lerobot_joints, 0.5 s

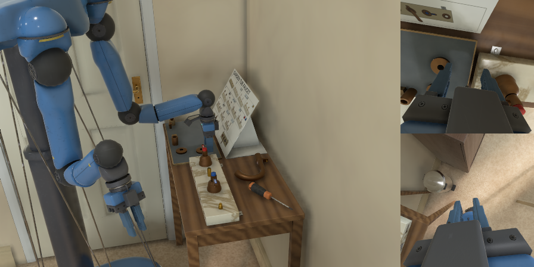R joints 40 -10 139 0 -107 0, 331 -425 232, 29 -24 -93, -64 -77 0, 24. L joints 17 4 96 0 -101 -3, 448 324 70, 0 -1 -100, 24 -97 1, 61. Torso joints 786. Base. Camera 654 -1325 1009, -13 88 -47, 99 12 -6
{"right_j1.pos": 40.0, "right_j2.pos": -10.0, "right_j3.pos": 139.3, "right_j4.pos": 0.0, "right_j5.pos": -107.2, "right_j6.pos": -0.1, "right_grip.pos": 25, "left_j1.pos": 16.7, "left_j2.pos": 4.4, "left_j3.pos": 96.2, "left_j4.pos": 0.5, "left_j5.pos": -100.6, "left_j6.pos": -2.6, "left_grip.pos": 65, "t1.pos": 785.9, "forward.pos": 0.0, "left.pos": 0.0, "turn_left.pos": 0.0}

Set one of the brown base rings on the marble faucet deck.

{"right_j1.pos": 40.0, "right_j2.pos": -9.9, "right_j3.pos": 139.2, "right_j4.pos": 0.0, "right_j5.pos": -107.1, "right_j6.pos": -0.1, "right_grip.pos": 25, "left_j1.pos": 26.7, "left_j2.pos": 1.6, "left_j3.pos": 94.3, "left_j4.pos": 0.1, "left_j5.pos": -95.7, "left_j6.pos": -12.6, "left_grip.pos": 65, "t1.pos": 785.9, "forward.pos": 0.0, "left.pos": 0.0, "turn_left.pos": 0.0}
